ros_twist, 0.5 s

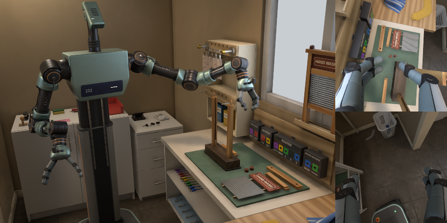R 420 -305 113, 60 -14 -79, -38 -92 -12, 126, tips 0 -80 143, 12 79 144, -12 79 144. L 593 609 324, 48 -10 -87, -7 -99 8, 33, tips 0 25 145, 12 -25 146, -12 -25 146. Base. Camera 1766 -487 803, -84 45 -30, 48 88 -3

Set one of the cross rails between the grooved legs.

right_twist: {linear: {x: 0.000, y: 0.000, z: 0.000}, angular: {x: 0.00, y: 0.00, z: 0.00}}
right_gripper: {position: 0.126}
right_thumb: {thumb_x: 0.000, thumb_y: 0.000, thumb_z: 0.000}
right_index: {index_x: 0.000, index_y: 0.000, index_z: 0.000}
right_middle: {middle_x: 0.000, middle_y: 0.000, middle_z: 0.000}
left_twist: {linear: {x: -0.171, y: 0.032, z: -0.236}, angular: {x: 0.12, y: 0.55, z: -0.04}}
left_gripper: {position: 0.033}
left_thumb: {thumb_x: 0.000, thumb_y: 0.000, thumb_z: 0.000}
left_index: {index_x: 0.000, index_y: 0.000, index_z: 0.000}
left_middle: {middle_x: 0.000, middle_y: 0.000, middle_z: 0.000}
cmd_vel: {linear: {x: 0.000, y: 0.000}, angular: {z: 0.000}}
